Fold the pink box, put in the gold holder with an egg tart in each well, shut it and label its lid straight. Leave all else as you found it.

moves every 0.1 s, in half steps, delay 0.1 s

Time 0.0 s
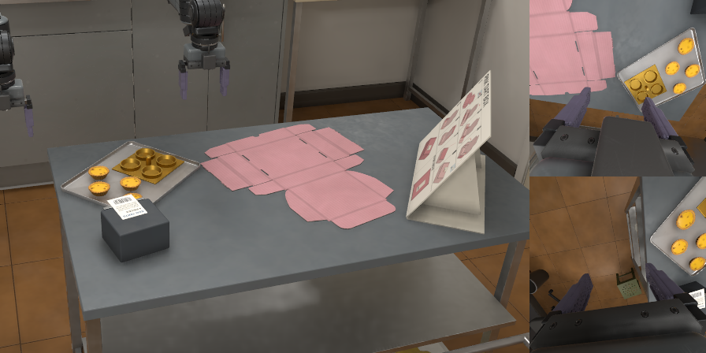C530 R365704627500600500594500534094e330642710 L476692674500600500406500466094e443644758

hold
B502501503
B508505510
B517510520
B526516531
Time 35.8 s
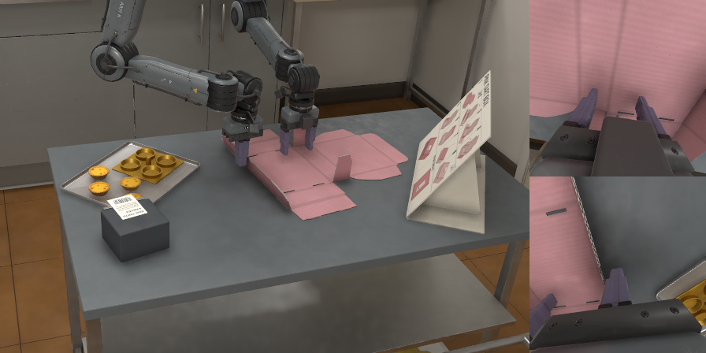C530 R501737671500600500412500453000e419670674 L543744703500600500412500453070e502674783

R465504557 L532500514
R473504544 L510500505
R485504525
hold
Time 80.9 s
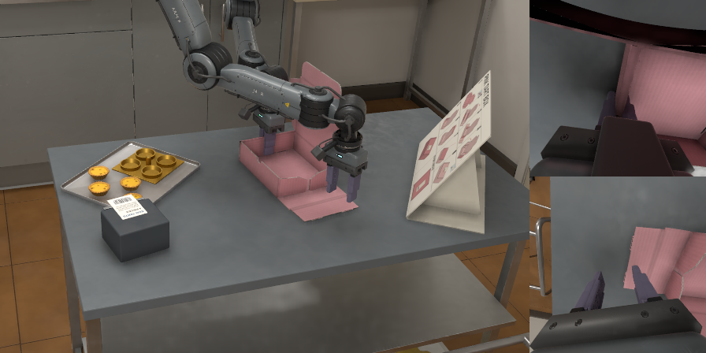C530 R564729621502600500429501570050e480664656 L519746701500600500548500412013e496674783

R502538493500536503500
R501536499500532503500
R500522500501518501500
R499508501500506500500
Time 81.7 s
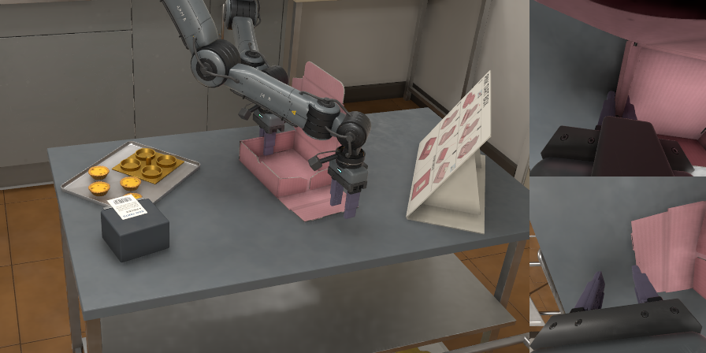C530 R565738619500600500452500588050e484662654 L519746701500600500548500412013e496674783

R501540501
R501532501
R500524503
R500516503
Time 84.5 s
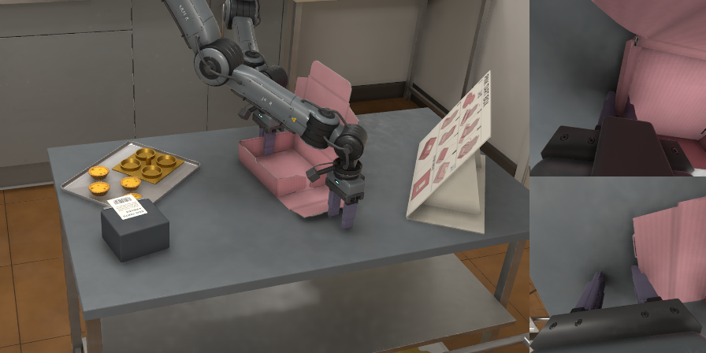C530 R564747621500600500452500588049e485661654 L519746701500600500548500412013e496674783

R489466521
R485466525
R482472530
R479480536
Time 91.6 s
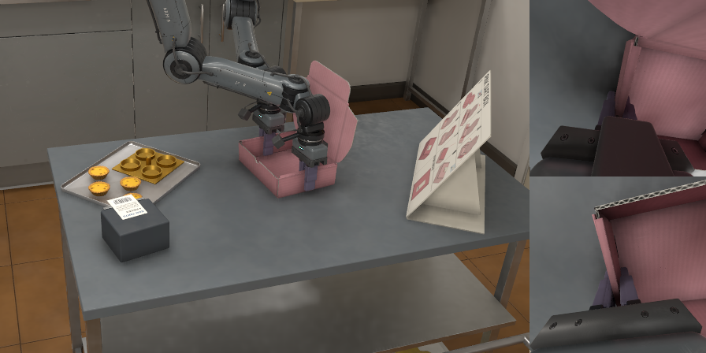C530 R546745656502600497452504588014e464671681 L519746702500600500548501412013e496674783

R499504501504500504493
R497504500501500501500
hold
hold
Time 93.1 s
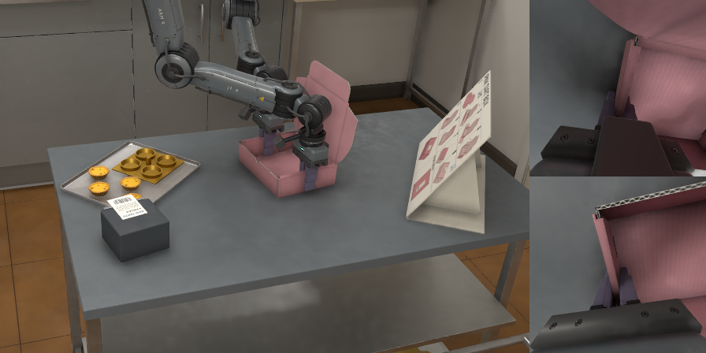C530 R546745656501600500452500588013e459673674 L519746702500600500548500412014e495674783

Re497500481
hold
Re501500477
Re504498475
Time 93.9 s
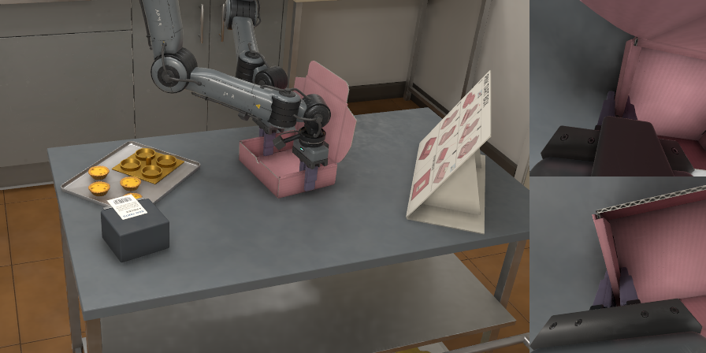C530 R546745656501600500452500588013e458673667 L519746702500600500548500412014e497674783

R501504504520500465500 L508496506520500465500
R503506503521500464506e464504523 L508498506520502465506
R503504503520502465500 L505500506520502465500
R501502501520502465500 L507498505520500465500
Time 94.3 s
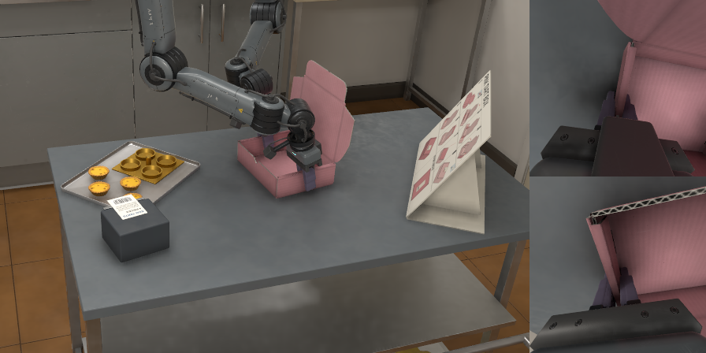C530 R547745657524596513451500587014e451674671 L521746703523596513548501413014e519672776

R503502503520500465500 L507498505520500465500
R503502503520500465500 L504498504521502464500
R501502501520500465500 L503498503521502464500
R500502500518502467500 L503500503520500468500
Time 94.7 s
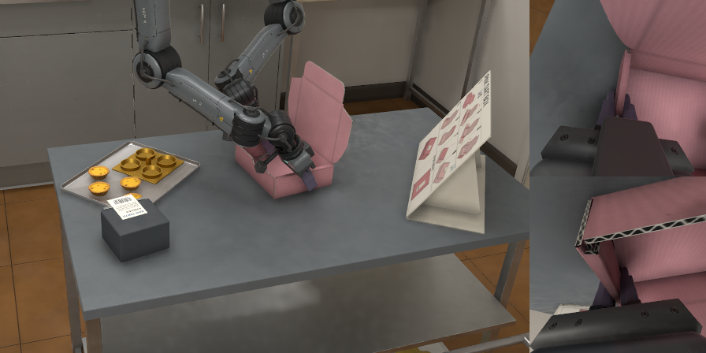C530 R548744658547584526451500587014e446674675 L523745704547584526548500413014e528667760

R503504503513500469500 L504500504520502474500
R506506503505500473500 L505500509521502481500
R504510502501500480500 L504504507520500487500
R503512500498500483516 L501508507517500489516
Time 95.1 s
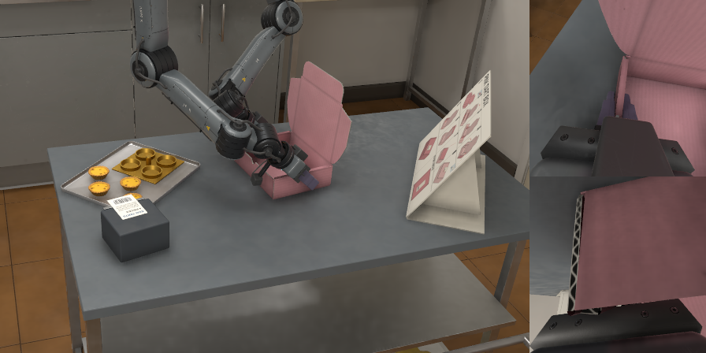C530 R550743658563570533451503587014e444674675 L524744704560571535548503412014e525665750

hold
R500514500502502490500
hold
R498514504
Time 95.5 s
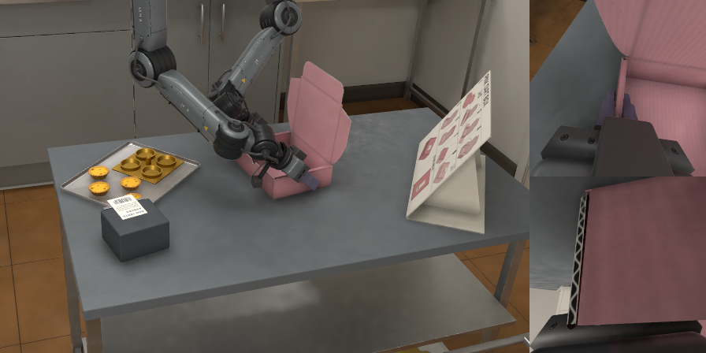C530 R550743658566568532451507587027e443674676 L524744705561570537548505412014e524665750

hold
R496512504503500497500 L498510504507498493500
R490510501497502511500 L493508501501498507500
R485506498491502522500 L489504497494496520500
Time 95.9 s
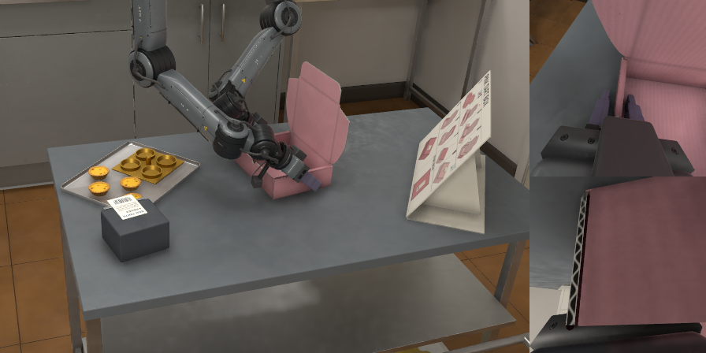C530 R550743658566569531451507587030e443674676 L524744705560570538548506412030e524665750

R487496498486502526500 L490494498488496525500
R495484494483504529500 L492482497485496528500
R499474496482504530500 L496474498485496530500e520508560
R496468496482502530500 L496470498483496532500
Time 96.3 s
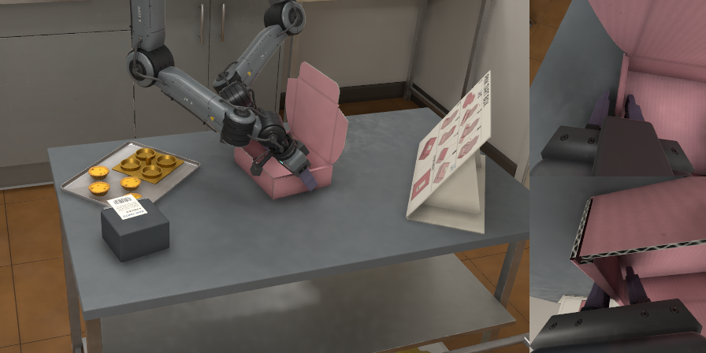C530 R547743657553582523452506587030e443674677 L522743704547582532548507412030e529667758

R493464495482502533500 L494466497482498530500
R494462497482502533500 L495462494482498530500
R495460494482502533500 L495460494483498532500
R495466494482502533500 L493466498483496532500
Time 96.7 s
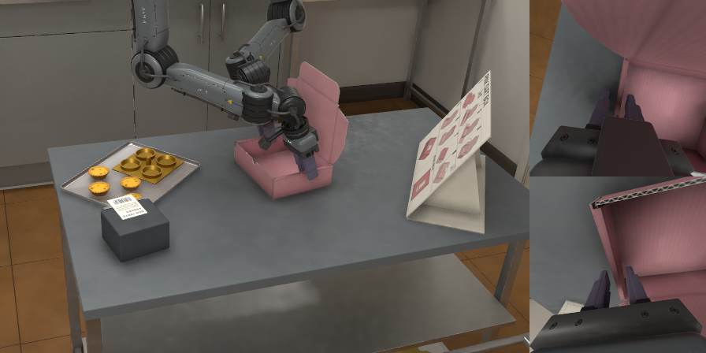C530 R546734656529595508452507587030e446674675 L520735703522596520548507413030e529669772

R502478490480502532500 L491478508484496533500
R506490486482502528500 L492490515488498528500
R506504486489502515500 L494506514494498514500
R505516490 L495516510498500504500
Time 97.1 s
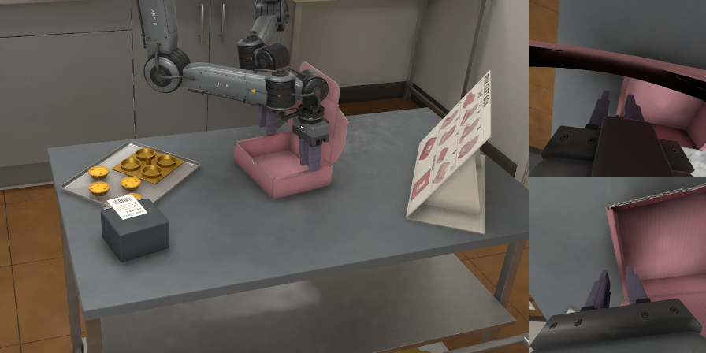C530 R546729654506600494452508587030e455673668 L519729704497600509548509413030e517673783

R500522494 L496520504
R500520497 L499520501
R501518499 L501518499
R500522500 L500522500
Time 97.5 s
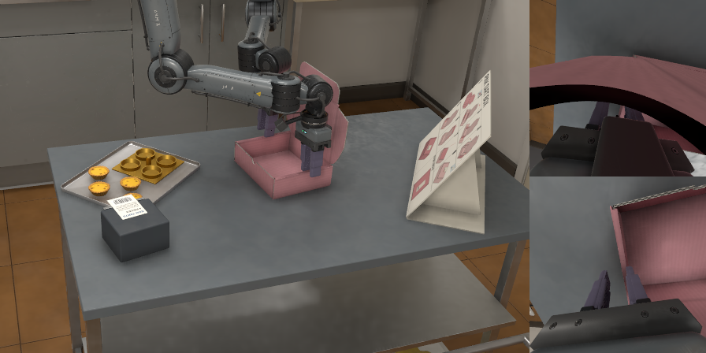C530 R547732653504600493452508587031e457673665 L518732706495600508548509413030e512673784

R500526500 L500526503
R500530500 L498530504
L498532504
R500526500 L498526504
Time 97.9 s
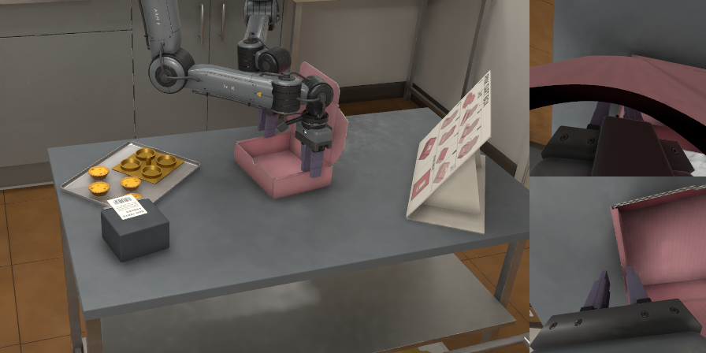C530 R547732653503600493451507587032e457672665 L518732705496600507548508413028e511673784

R500510500 L500510503
R499492501499500499500 L500492500500500500500
R500472503506500503500 L503472497493500495500
R500460506513500505500 L503462494488500492500
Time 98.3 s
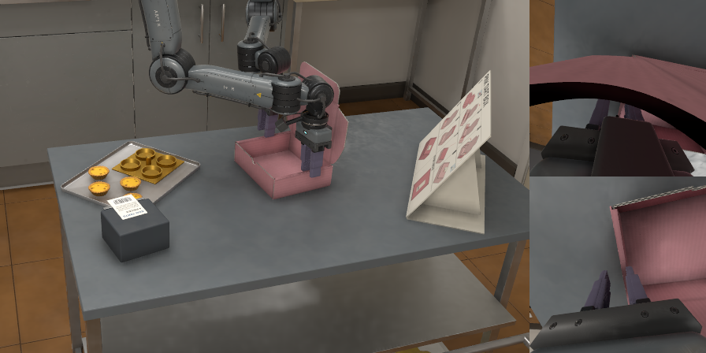C530 R547732653503600494451506587030e457673667 L518732705496600506548507413030e513674785

R500476506 L503476497
R497494500501500501500 L497494500497500500500
R497500497 L497500497
hold
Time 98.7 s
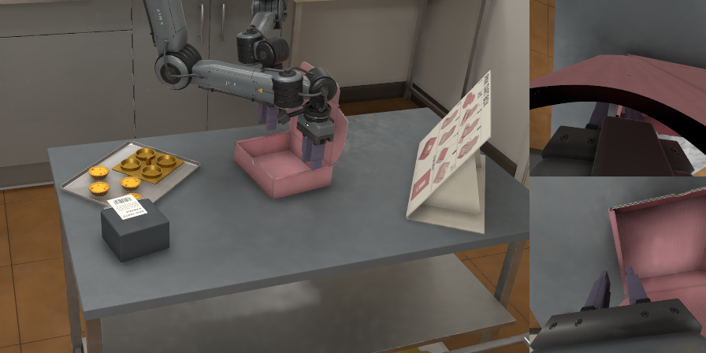C530 R547727654500600500451500587030e460673673 L519727705500600500548500412030e516673787

hold
hold
L499502499
hold
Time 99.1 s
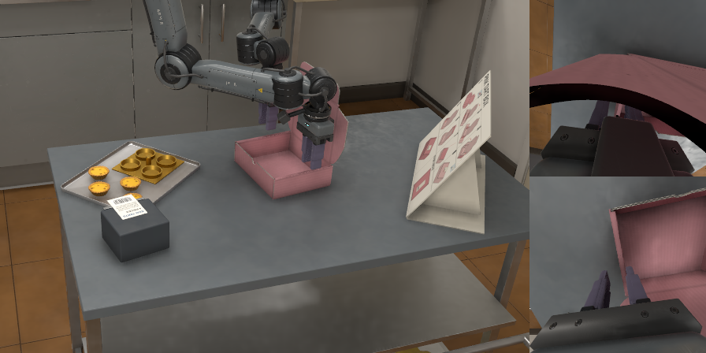C530 R547727654500600500451500587030e460672673 L519727705500600500548500412030e516673787

hold
hold
R500496500 L500496500
R500486500e500484500 L500486500e503484497
R500474500e500468500 L500472500e500468497
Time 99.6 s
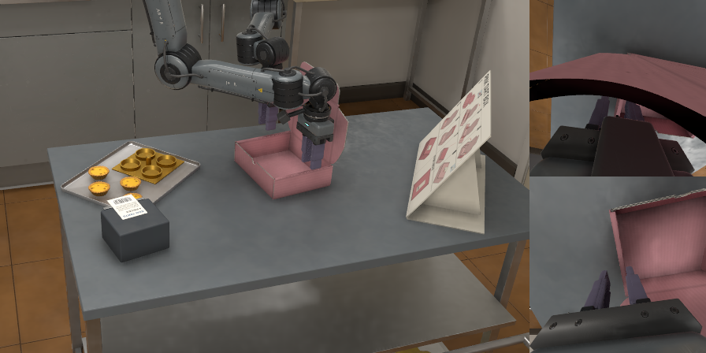C530 R547726654500600500451500587030e460672673 L519726705500600500548500412030e516673787

R500462500e500460500 L501462499e499460499
R499452499e501460504 L500452500e508458500
R500450500e500460506 L500448500e513458499
R500460500e500460500 L500458500e503460500
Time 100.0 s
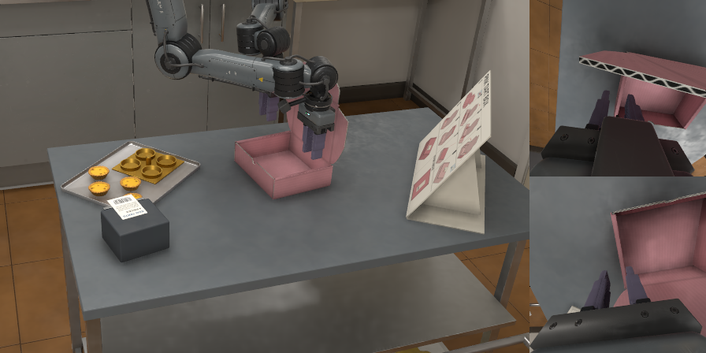C530 R546718654500600500451500587030e460665674 L519718705500600500548500412030e518665787

R500464500e500460500 L500464500e496460501
R499462499e500460500 L500464500e497460500
R500460500e500460500 L500462500e500460500
R500462500e500460500 L500460500e500460500
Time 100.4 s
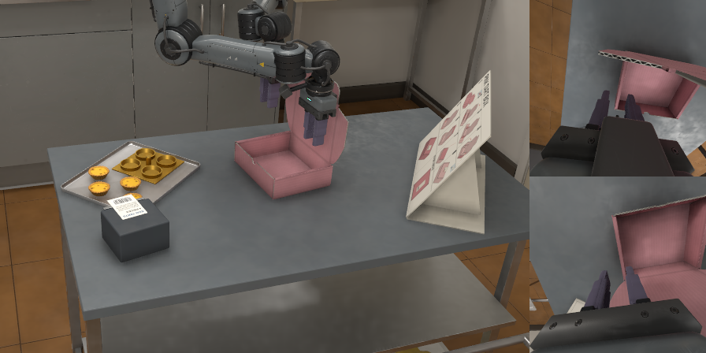C530 R546710654500600500451500587030e460656674 L519710705500600500548500412030e518656787

R500460500e500460500 L500458500e501460501
R500460500e500460500 L500462500e500460500
R500462500e499460499 L500464500e497460500
R500462500e499460499 L500460500e497460500
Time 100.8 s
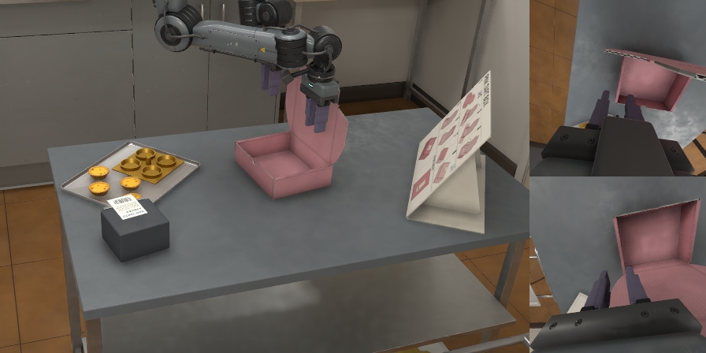C530 R547699654500600500451500587030e461647674 L519700705500600500548500412030e518647787

R500462500e500460500 L500460500e497460500
R500468500e500460497 L500468500e492462500
R500480500e497468494 L500482500e486470499
Re497486497 Le492486500
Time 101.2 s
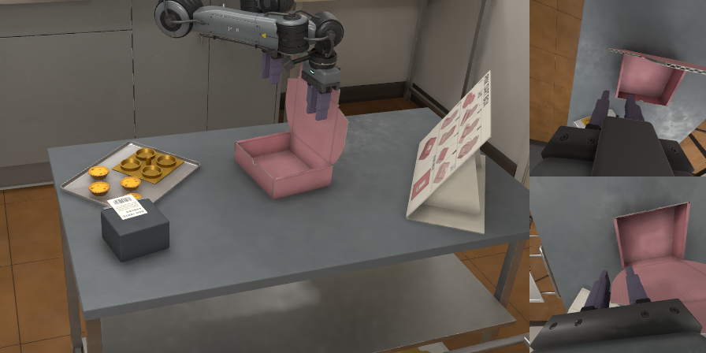C530 R547691654500600500451500587030e460638673 L519691705500600500548500412030e517638787

hold
hold
L500498500
hold
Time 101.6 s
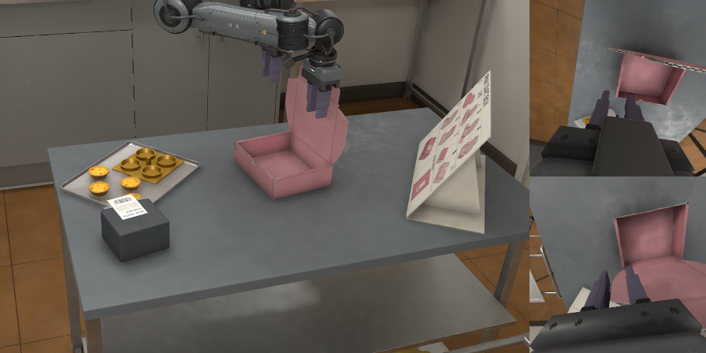C530 R546691654500600500451500587030e460636673 L519691705500600500548500412030e516637787

R492502500500500500532
R465508497
R435516497501496501500
R412522496501492501500
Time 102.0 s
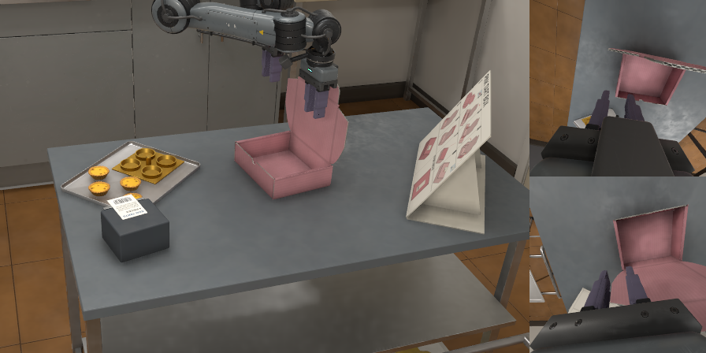C530 R543691653500600500451500587030e457637674 L519691705500600500548500412030e516637787

R405524495500488500500
R403524495500486500500
R403524495500484500500
R404526496500486500500
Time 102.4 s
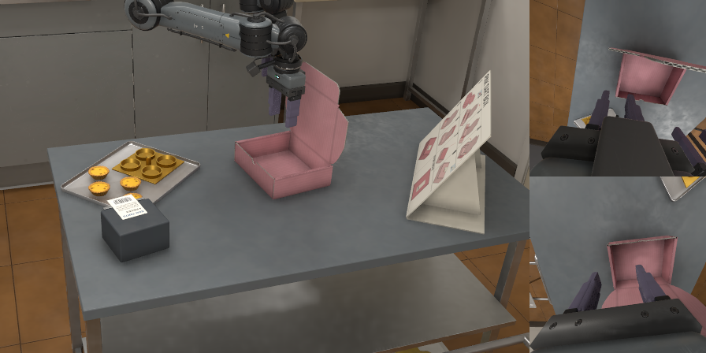C530 R523696652500600500444500583062e440638679 L519691705500600500548500412030e516637787

R405528495500486500500
R407534493500486500500
R408540495500486500500
R410542496500486500500
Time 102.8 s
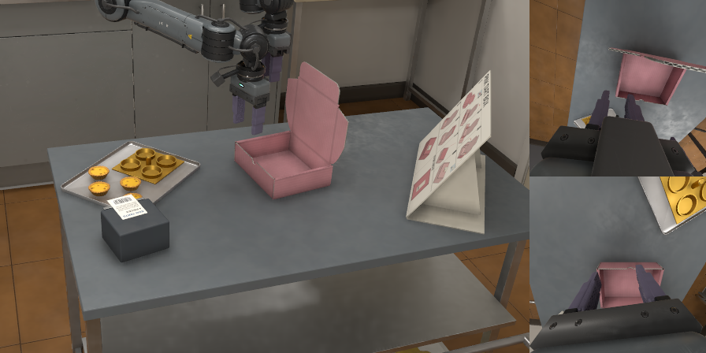C530 R502703651500600500435500576062e422634681 L519691705500600500548500412030e516637787

R410542496500484500500
R410542496500484500500
R410542493500486500500
R411544495500486500500e434456458
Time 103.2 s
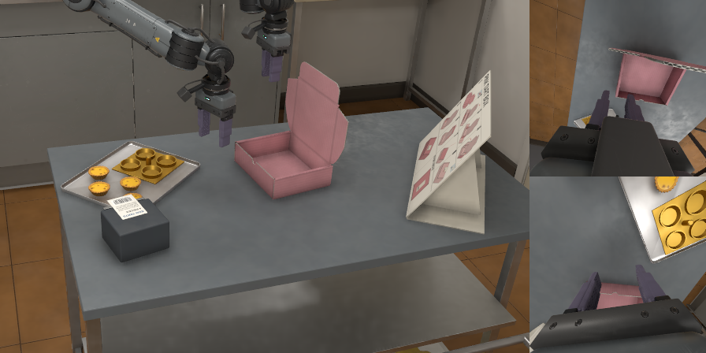C530 R482712650500600500427500568062e403627673 L519691705500600500548500412030e516637787

R410544496500486500500
R408542498500486500500
R408542495500486500500
R411542495500486500500
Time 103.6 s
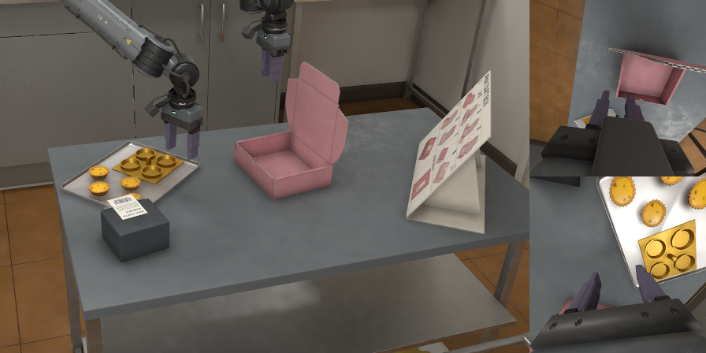C530 R462722649500600500420500560062e390617664 L519691705500600500548500412030e516637787

R411542495500486500500
R413544493500486500500e477474486
R420546495500486500500e486484494
R439546499500490500500
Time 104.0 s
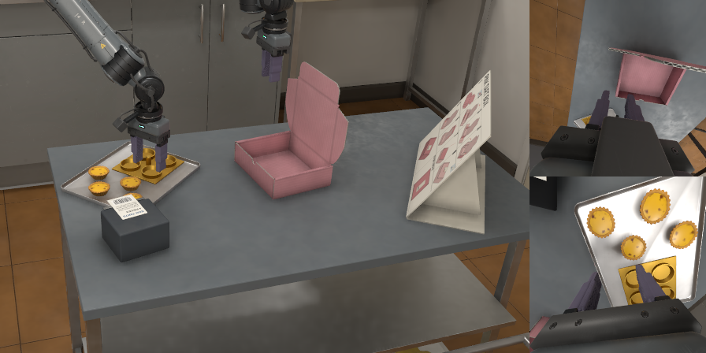C530 R442731648500600500414500551062e383610658 L519691704500600500548500412030e516637787

R462540497
R483524499
hold
hold
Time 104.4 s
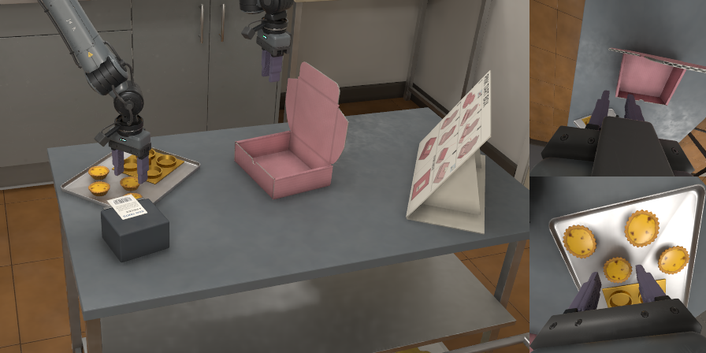C530 R433740648500600500412500547062e383610658 L519691705500600500548500412030e516637787

hold
R499504496
R499510493500498500500
R500516494
R501518499500500500497
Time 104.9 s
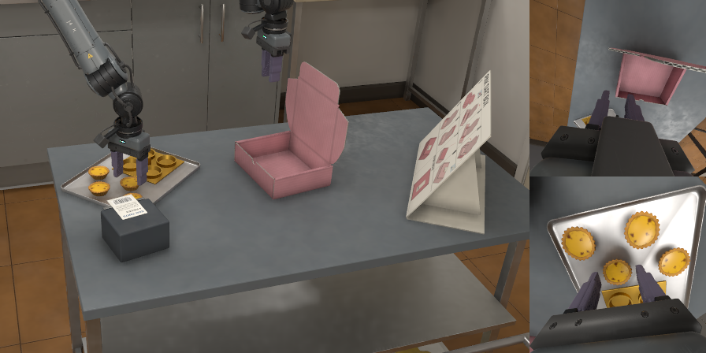C530 R432741647500600500411500546062e384611658 L519691705500600500548500412030e516637787

R500516500
R500510500
hold
R500500500500500500497
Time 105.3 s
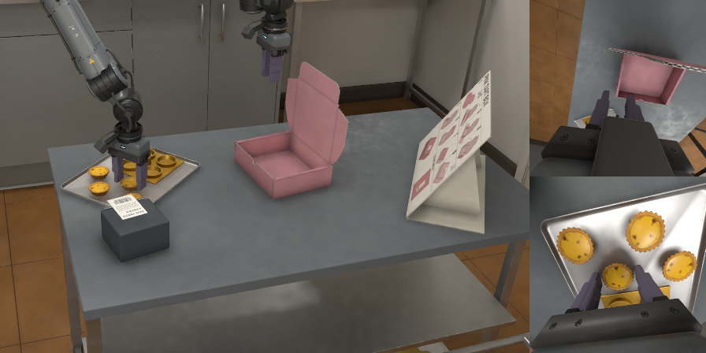C530 R432744647500600500411500546059e386613658 L519691705500600500548500412030e516637787

R500500500
R500500500500500500497
hold
R500500500500500500497
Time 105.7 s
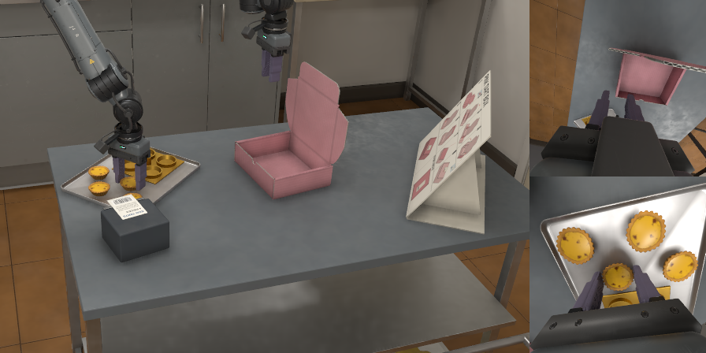C530 R433744647500600500411500546053e386613658 L519691705500600500548500412030e516637787

hold
R500500500500500500497
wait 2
R500496500500500500497
R501488501
R504464504
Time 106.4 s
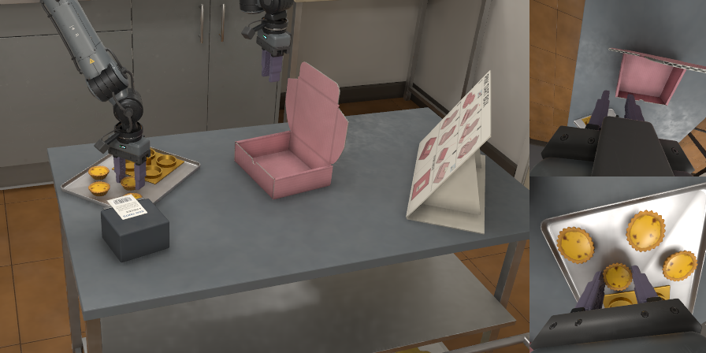C530 R433744647500600500411500546048e386613658 L519691705500600500548500412030e516637787

R508446514500500500497
R522456539
R537478564
R546494577
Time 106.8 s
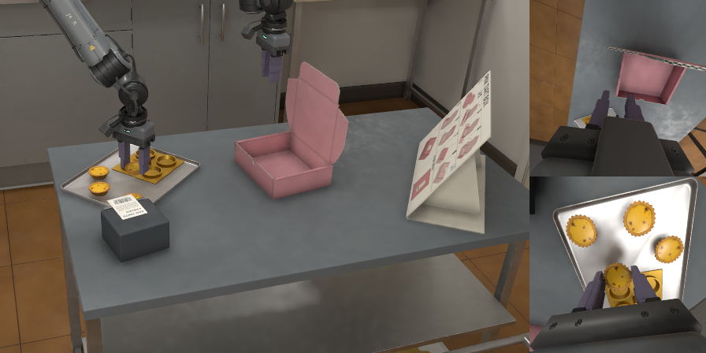C530 R436735653500600500411500546047e382608658 L518691704500600500548500412030e516637787

R548500576500500500497
R548502576e520526536
R548504576
R541512568
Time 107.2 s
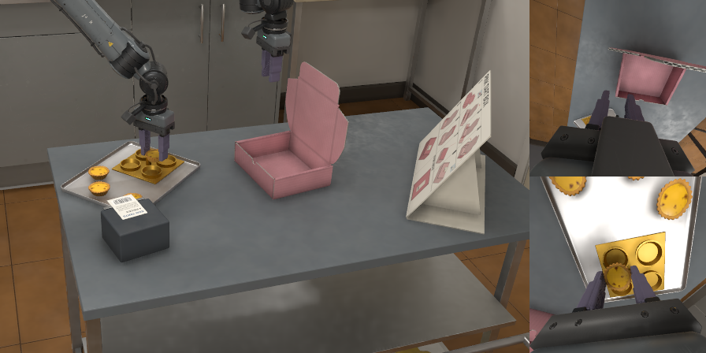C530 R445734667500600500411500546045e384612665 L519691704500600500548500412030e516637787

R532520552
R519514529
hold
R499500499
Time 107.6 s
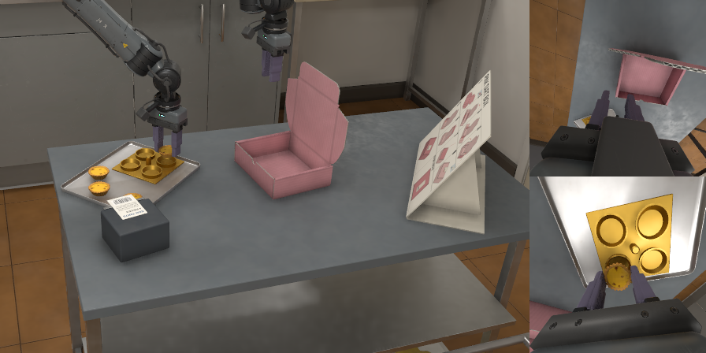C530 R453737679500600500411500546045e390618669 L519691705500600500548500412030e516637787

hold
hold
R497502500
R496506498
R496518498
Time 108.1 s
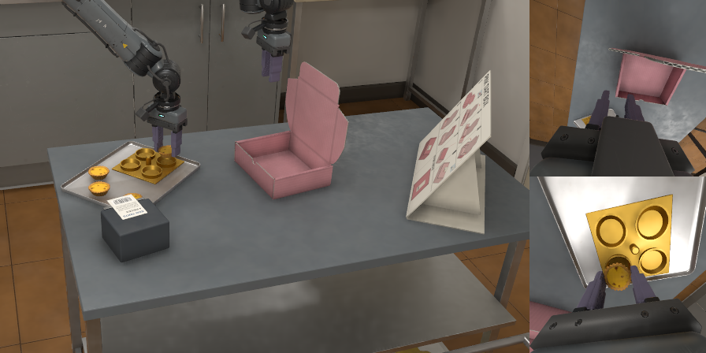C530 R452738679500600500411500546045e390618669 L519691705500600500548500412030e516637787

R499528499500500500515
R500524500
R500512500
hold
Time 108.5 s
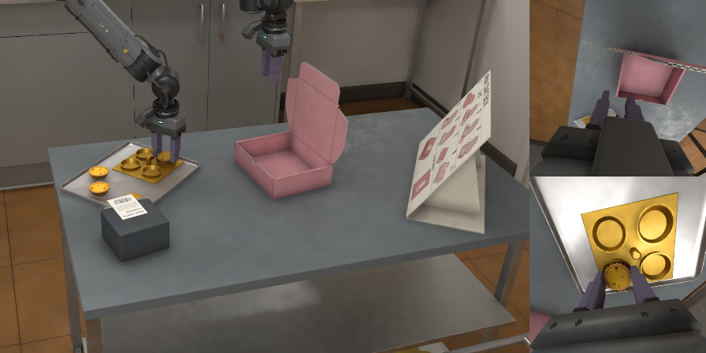C530 R452742679500600500411500546045e392620670 L519691705500600500548500412030e516637787

hold
hold
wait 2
R496474498
R486450494500500500503
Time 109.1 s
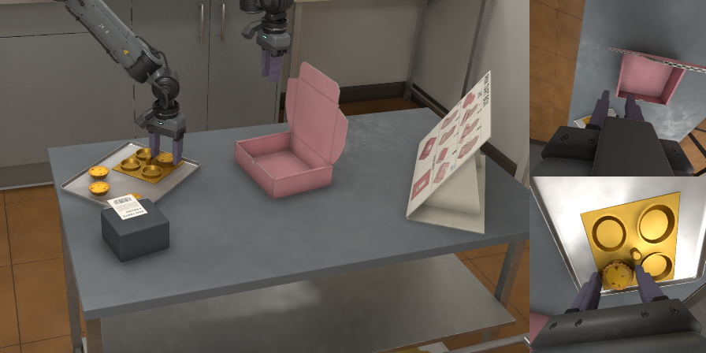C530 R452742679500600500411500546060e392620670 L519691705500600500548500412030e516637787

R458456478
R432476465e454456482
R420492457e460456483
R417500457
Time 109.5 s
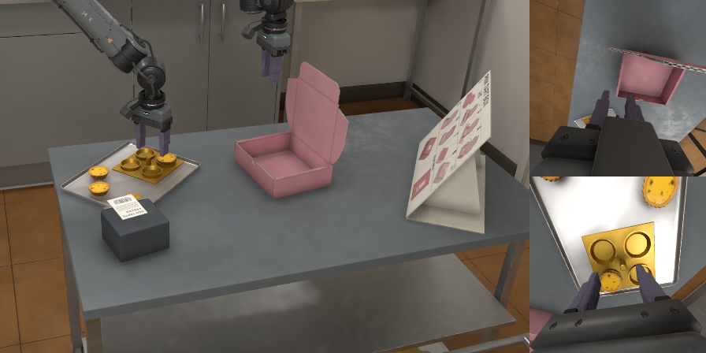C530 R441734673500600500411500546063e383612666 L519691705500600500548500412030e516637787

R417502457
R415502458
R418504458
R424510461
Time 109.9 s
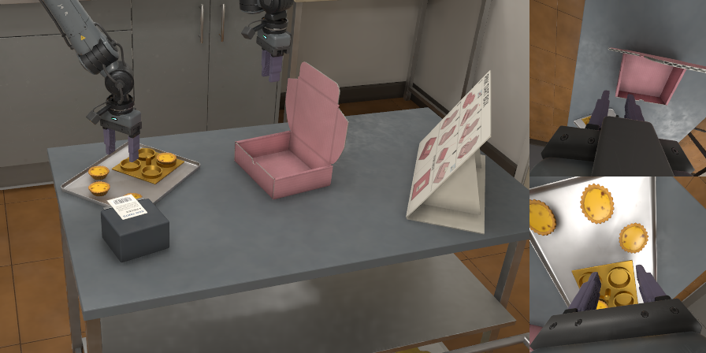C530 R422735664500600500411500546063e377603661 L519691705500600500548500412030e516637787

R440522471
R460530480
R482522489
hold
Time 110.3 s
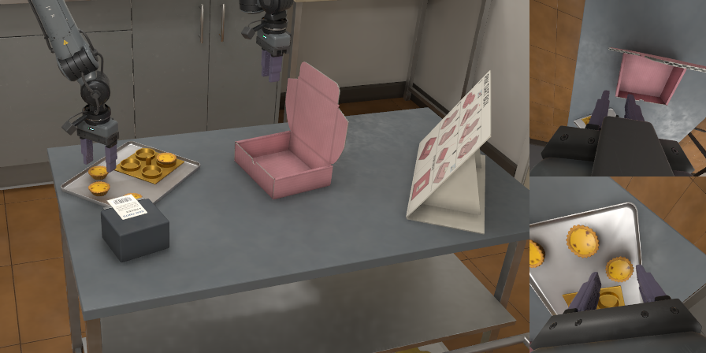C530 R411739658500600500411500546063e376600658 L519691705500600500548500412030e516637787

hold
hold
R499504501
R497510503
R499516501
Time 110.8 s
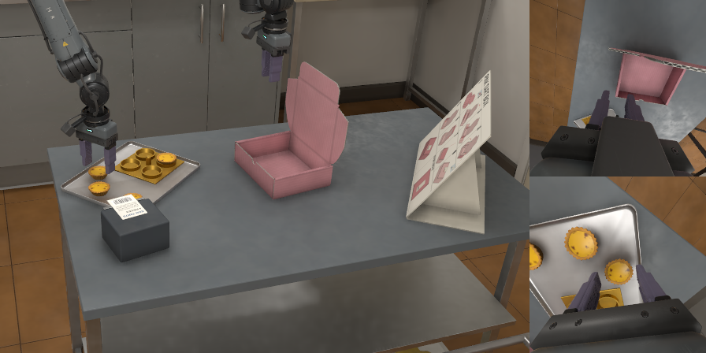C530 R410740658500600500411500546063e376601658 L519691705500600500548500412030e516637787

R501520501499500501497
R500516500
R500510500
hold
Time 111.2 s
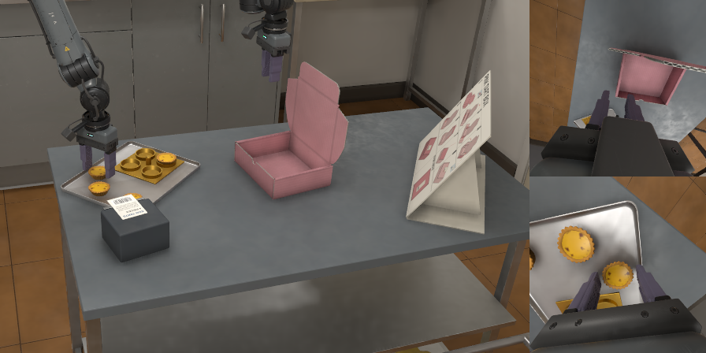C530 R410744658499600500411499546063e378604659 L519691705500600500548500412030e516637787

R500500500500500500497
hold
R500500500500500500497
R500500500
